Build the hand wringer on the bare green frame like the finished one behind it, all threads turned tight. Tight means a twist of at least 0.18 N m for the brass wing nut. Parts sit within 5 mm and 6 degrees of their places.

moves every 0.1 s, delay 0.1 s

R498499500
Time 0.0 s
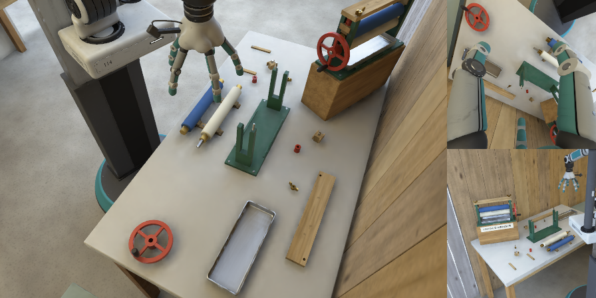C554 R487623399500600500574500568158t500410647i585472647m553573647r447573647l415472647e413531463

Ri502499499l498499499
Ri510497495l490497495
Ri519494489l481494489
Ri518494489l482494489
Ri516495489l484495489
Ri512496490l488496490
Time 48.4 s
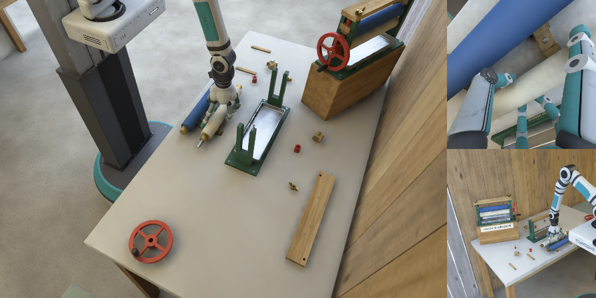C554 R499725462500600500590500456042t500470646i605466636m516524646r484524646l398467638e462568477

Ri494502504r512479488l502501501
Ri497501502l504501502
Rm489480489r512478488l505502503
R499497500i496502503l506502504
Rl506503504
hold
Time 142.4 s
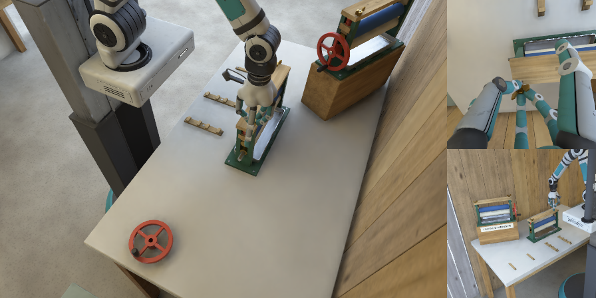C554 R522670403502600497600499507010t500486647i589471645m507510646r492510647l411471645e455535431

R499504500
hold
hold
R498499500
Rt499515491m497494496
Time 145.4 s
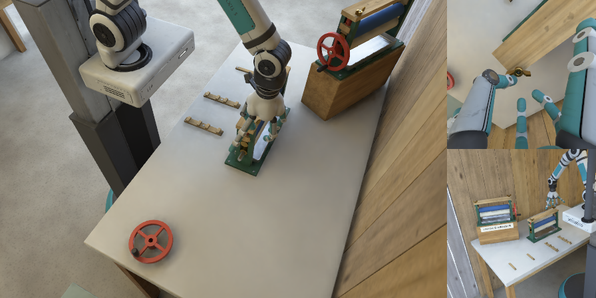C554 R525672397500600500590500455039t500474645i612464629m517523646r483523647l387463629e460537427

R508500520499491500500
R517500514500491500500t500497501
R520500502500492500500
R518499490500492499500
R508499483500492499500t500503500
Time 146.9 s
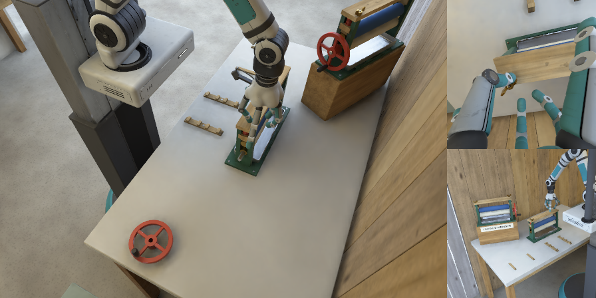C554 R529673407500600500600500501043t500468648i613464629m517523646r483523647l387463629e463538430

R510499483501492499500t500504498
R499499479500491499500t500504498
R487499480500491500500
R479499491499491500500
R476500504499491500500
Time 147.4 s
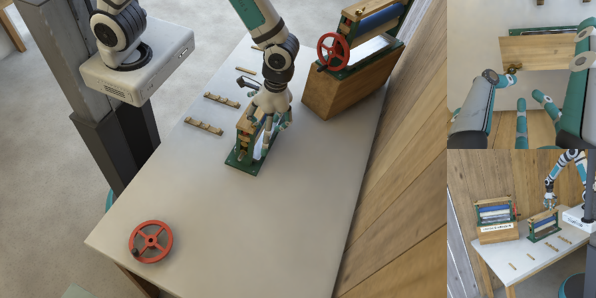C554 R531673400500600500599500516039t500475645i613464629m517523646r483523647l387463629e463538428

R482499515500491500500t500496502
R491499522500492500500
R503500522500492500500t500496502
R514500517500492500500
R519499505501492500500
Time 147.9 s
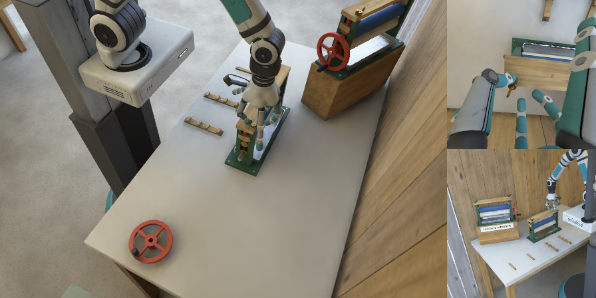C554 R526673409500600499595500532043t500469648i613464629m517523646r483523647l387463629e461537431

R518499494501492499500t500503499
R511499484500492499500
R502499476500491499500t500504498
R489499480500491500500t500502499
R479499489500491500500
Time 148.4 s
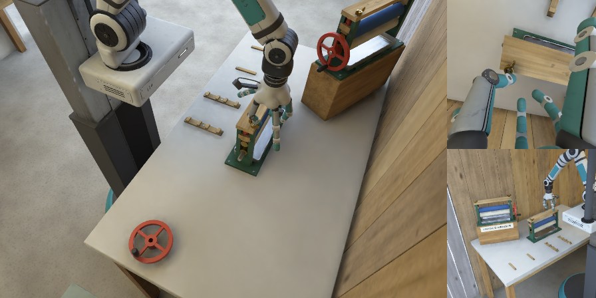C554 R532673404500600500589500545040t500474646i613464629m517523646r483523647l387463629e463538428

R476499503500491499500t500497501
R479500514500492499500t500496502
R488499520500492500500t500496502
R497499520500493501500r500499500
R499501503500496500500t500501500m498497500r502497500
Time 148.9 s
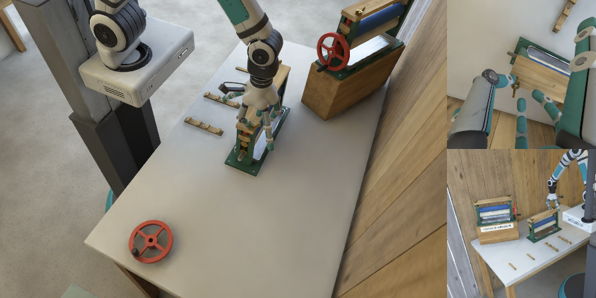C554 R524673408500600500581500559042t500470647i613464629m517523646r483523647l387463629e458535431

R494504481500498500500m497496500r503496500
R492503477t500502499r503496500
R495500487m497496500r503496500
Rt500504498m499498499r501498499
Rt500501500m499500500r500499500
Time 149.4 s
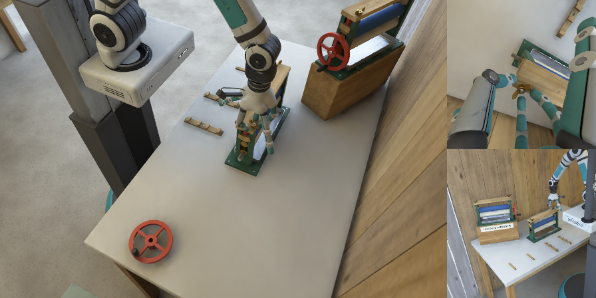C554 R522674403500600500579500561034t500472647i613464629m514519647r487518647l387463629e459536429

Rt500504500m499499500r501499500
R499500500500501500500t500503501m498498501r501498501
R499500500500506500500t500504500m498496500r503496500
R499499500500513500500t500505500m497496500r503496500
R498499499500527499500t500505500m497495500r504495500
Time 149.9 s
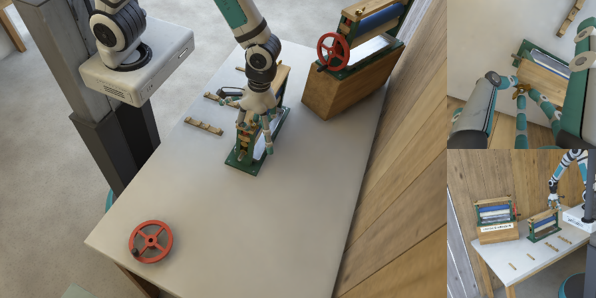C554 R522674403500600500583500556026t500477647i613464629m512516647r488516647l387463629e459536429

R498499499500542499500t500505500m497496500r503496500
R498499500500550500500t500505500m497496500r504496500
R499499500500551500500t500505500m497495500r500499499
R498499499500552500500t500505500m497495500
R497499499500552500500t500501500m496495500
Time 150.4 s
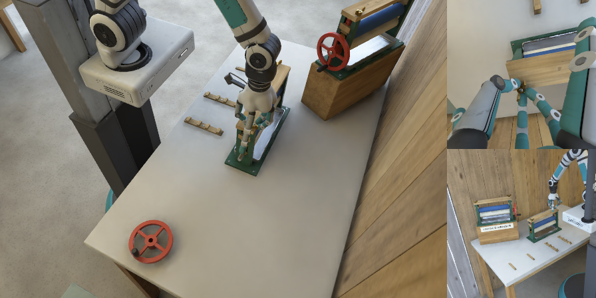C554 R523674403500600500598500480015t500484647i613464629m508511647r492515648l387463629e459536429

R498499499500552500500t500509495i498500502m494493495r505489495l502501502
R498500500500552500500t500518488i494502505m489485487r511481489l505502505
R497500500500552500500t500526480m485479480r515476482l506502505
R497499500500552500500t500525482i494502505r512480485l506502505
R498499500500552500500i494502505m485480482l506502505
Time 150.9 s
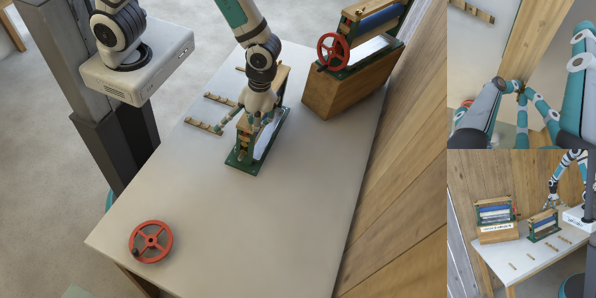C554 R522674403500600500540500408009t500487645i608465634m508509647r495511646l392465634e459536429

R498499500500552500500i494502505m484480482l506502505
R498498500500552499500i494502504r510480486l506502505
R498498500500553499500i494502504l506502504
R498498500501553500500i493502504m483481482r506478487l503501502
R498498500501552500500i493502504
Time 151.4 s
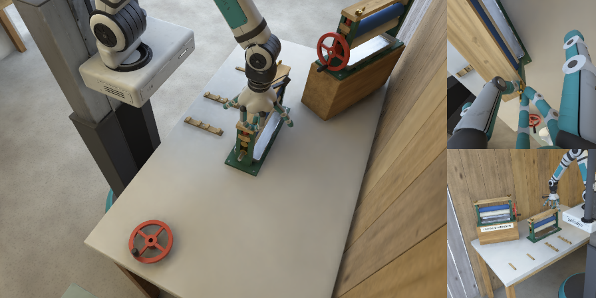C554 R522674403500600500448500415009t500487645i600468639m509508646r499513645l400468640e459536429

R498498500500552500500i493502504r504478487l503501502
R499498501499551500500t501524483i493502503m481482482r504477487
R499498500500536500500
R499498500500516500500t501524483i496501502m479483481r500476488
hold
